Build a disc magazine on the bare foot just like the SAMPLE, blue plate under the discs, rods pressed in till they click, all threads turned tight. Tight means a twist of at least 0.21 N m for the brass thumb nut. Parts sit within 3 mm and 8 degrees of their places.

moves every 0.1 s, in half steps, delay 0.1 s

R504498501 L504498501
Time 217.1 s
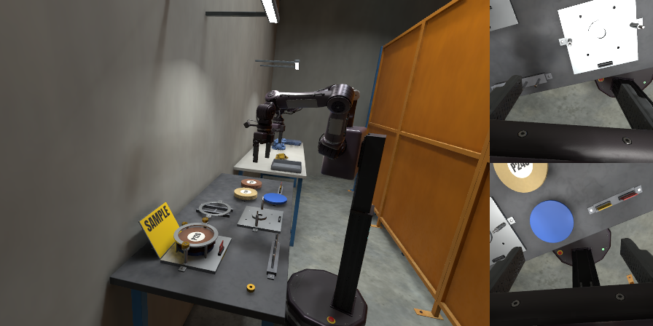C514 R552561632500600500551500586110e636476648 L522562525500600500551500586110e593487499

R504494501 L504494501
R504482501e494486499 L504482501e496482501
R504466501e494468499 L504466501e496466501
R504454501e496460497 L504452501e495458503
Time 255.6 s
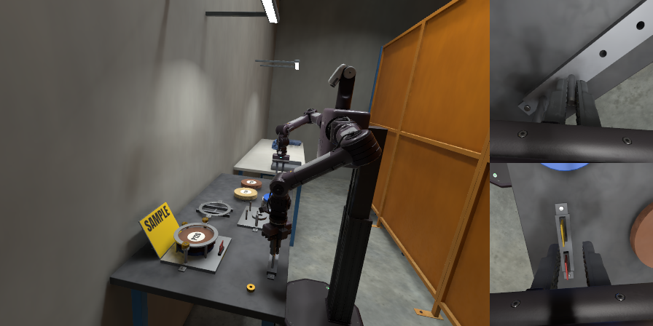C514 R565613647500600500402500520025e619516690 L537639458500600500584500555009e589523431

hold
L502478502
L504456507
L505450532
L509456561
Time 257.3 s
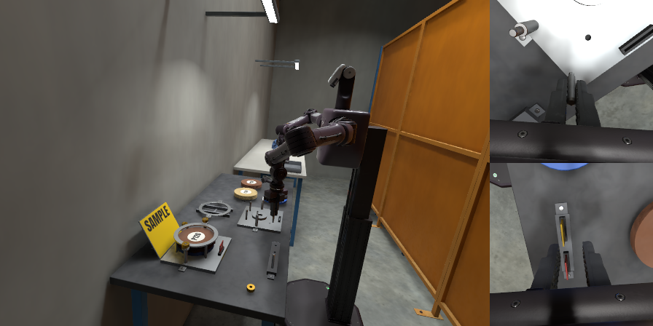C514 R565613647500600500402500520025e619516690 L543628523500600500584500555009e546526457

L512498604
L511500602
L511504592e468512599
L510510576
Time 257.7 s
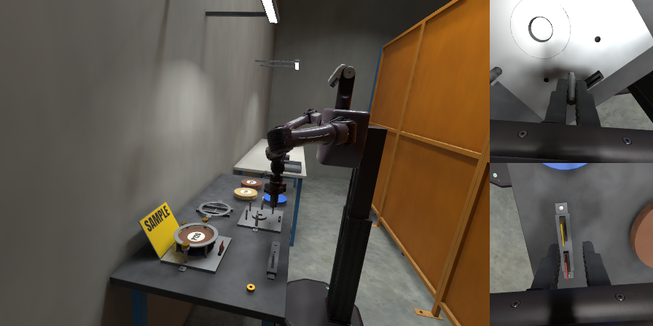C514 R565613648500600500402500520025e619516690 L545628547501600500584500555009e534530480

L506522546
L503530516
L502520500
hold
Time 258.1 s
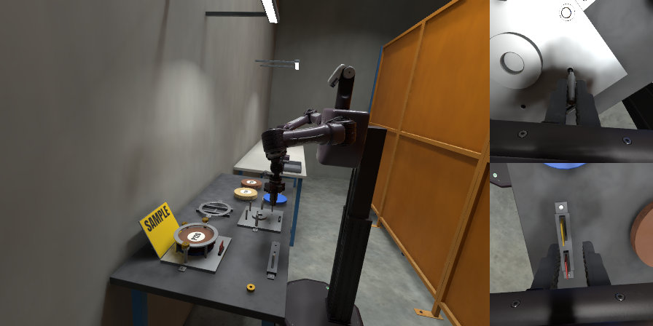C514 R566613648500600500402500520025e619516690 L546633558501600500584500555009e531534493

hold
hold
hold
hold
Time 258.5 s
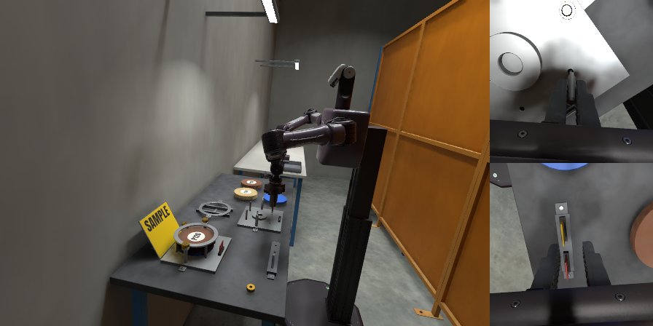C514 R565613647500600500402500520025e619516690 L546634558501600500584500555009e531534493

L501500496
L501500494
hold
hold
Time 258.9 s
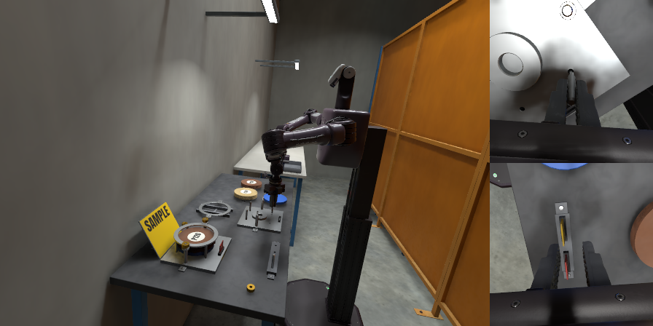C514 R565613648500600500402500520025e619516690 L546634558500600500584500555009e531534492

hold
L502502500
L502506500
L502508498
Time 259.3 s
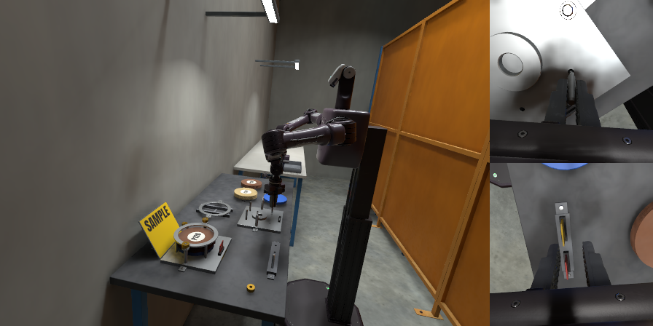C514 R566613648500600500402500520025e619516690 L546635558500600500584500555009e531534492

L502510498
L502510498
L502508498
L502508498
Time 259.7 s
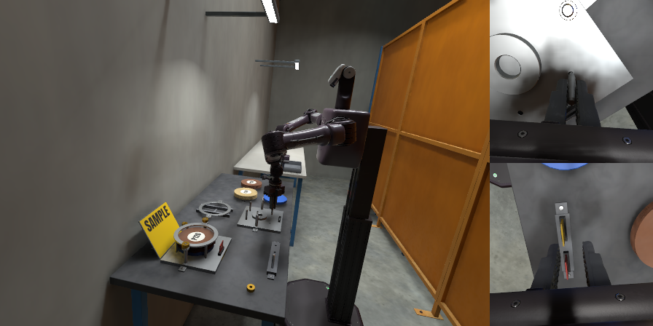C514 R565613648500600500402500520025e619516690 L546637558500600500584500555009e532536493

L502510498
L502510498
L502508498
L502508498
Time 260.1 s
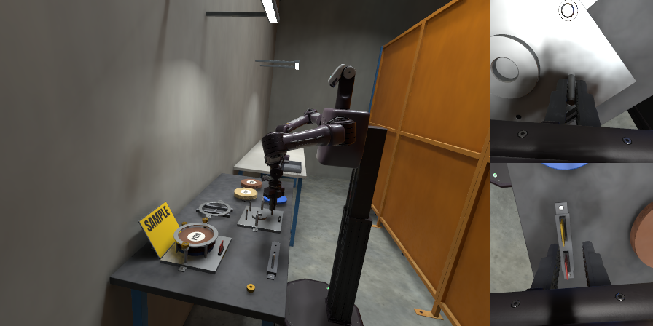C514 R566613648500600500402500520025e619516690 L546639558501600500584500555009e532537493

L502512498
L502516498
hold
L502510498
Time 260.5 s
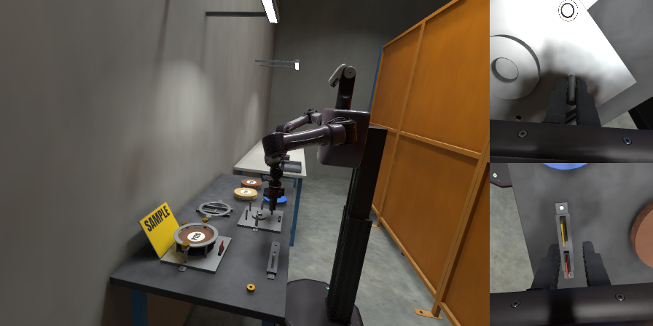C514 R566613647500600500402500520025e619516690 L546640558500600500584500555010e532537493

L502504498
L502500498
L502496498
L502492498
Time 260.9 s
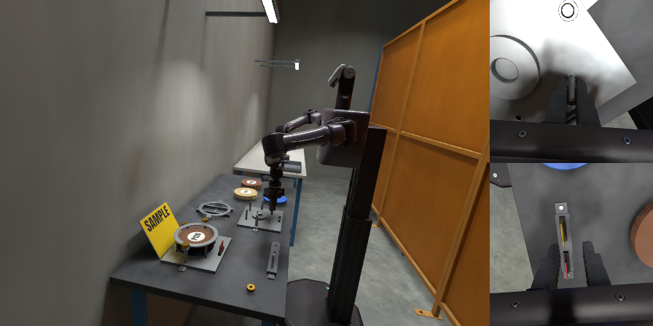C514 R565613648500600500402500520025e619516690 L546640558500600500584500555009e532538493

hold
hold
L503498497
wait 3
L502498498500500500500
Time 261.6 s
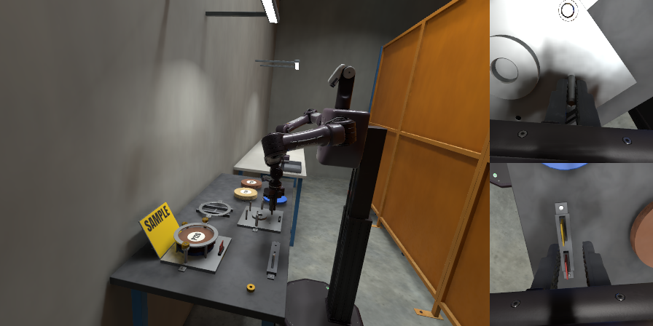C514 R565613648500600500402500520025e619516690 L546640558500600500584500555009e532538493

hold
hold
hold
L502498498500500500521
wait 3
L502500498
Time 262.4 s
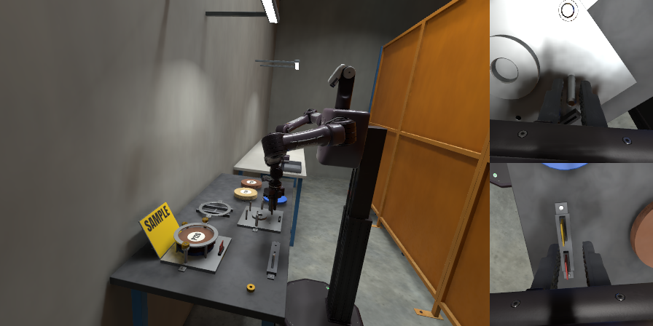C514 R565613648500600500402500520025e619516690 L546639558500600500584500555026e532538493

hold
L502498498
L502476498
L501452496
L500438480
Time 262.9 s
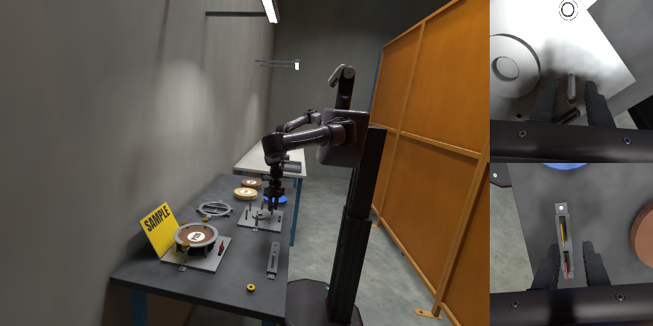C514 R565613648500600500402500520025e619516690 L546638558500600500584500555030e532537492

L500436459
L493456430
L492480404e529472406
L490494394e542478397
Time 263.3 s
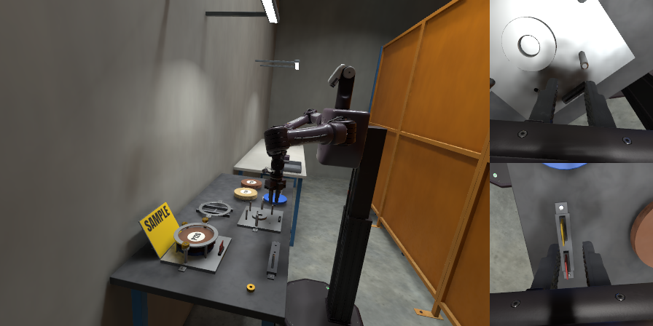C514 R566613648500600500402500520025e619516690 L545625549500600500584500555030e533530481

L490498394e552482399
L492500393
L490498396
L490498396
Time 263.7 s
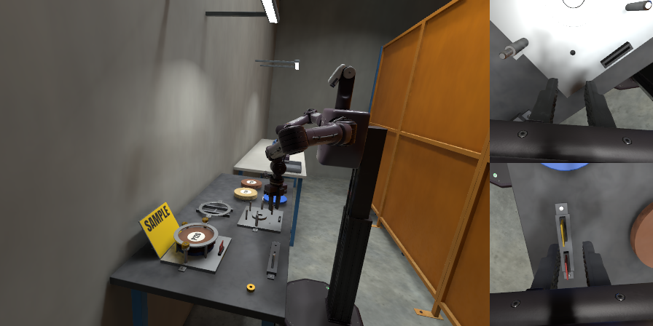C514 R565613647500600500402500520025e619516690 L543625525500600500584500555030e546525458

L490498394
L492498393
L492498393
L490498396
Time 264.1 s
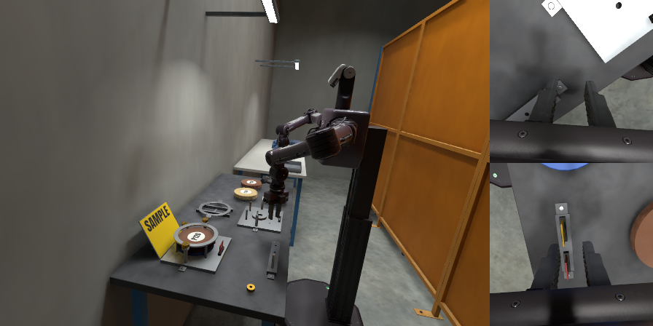C514 R565613647500600500402500520025e619516690 L540624502500600500584500555030e566524440

L490498396
L490498396
L490498396
L490498396
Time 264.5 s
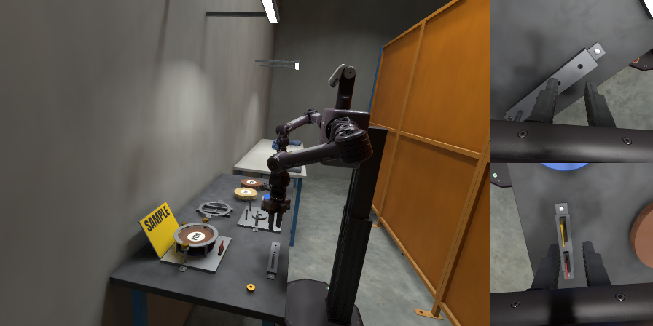C514 R565613647500600500402500520025e619516690 L538624479500600500584500555030e586523432

L490498396e546502494
L489498402e536508498
L491498410e524504497
L494508434
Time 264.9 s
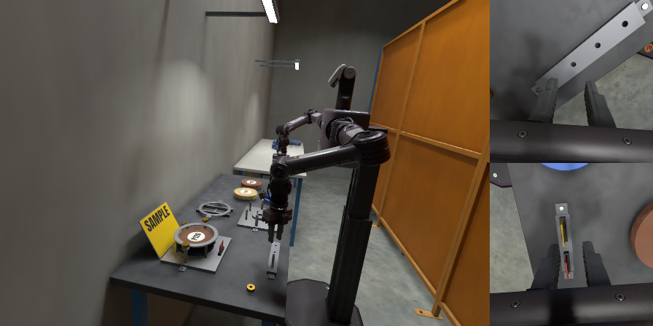C514 R565613647500600500402500520025e619516690 L535624455500600500584499555030e597524430

L499520465
L499516488
L502504498
hold
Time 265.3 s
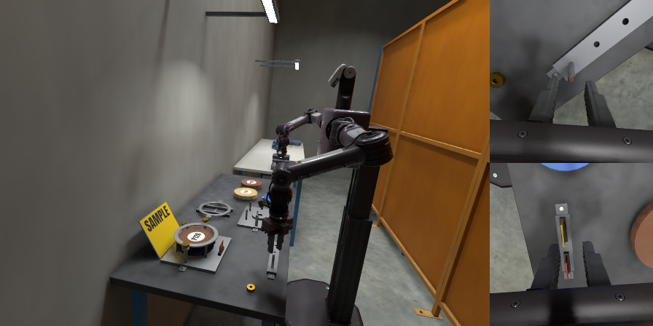C514 R565613647500600500402500520025e619516690 L534627446500600500584499555030e598523430

hold
hold
hold
L500498502
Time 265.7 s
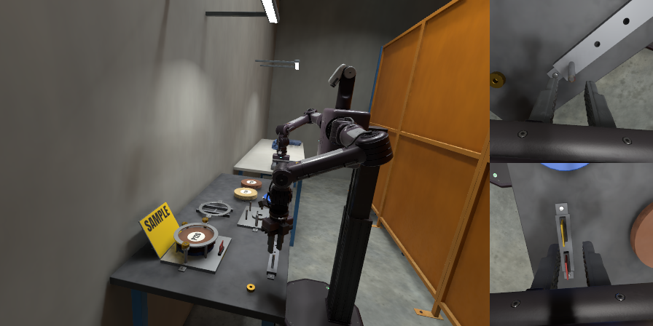C514 R566613647500600500402500520025e619516690 L534627445500600500584500555030e598523430

L501498504
L503498503
hold
hold
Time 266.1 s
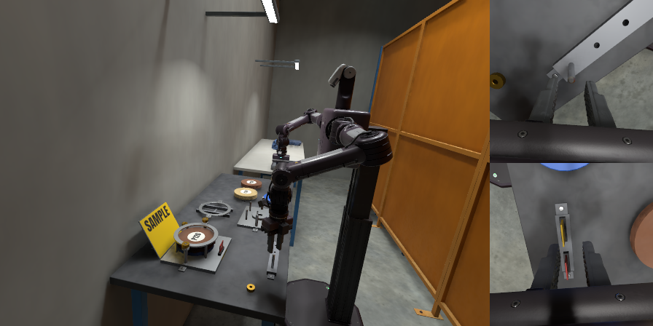C514 R565613647500600500402500520025e619516690 L534627446500600500584500555030e598523430

hold
L502514502
L502530502
L500538500
L500540502
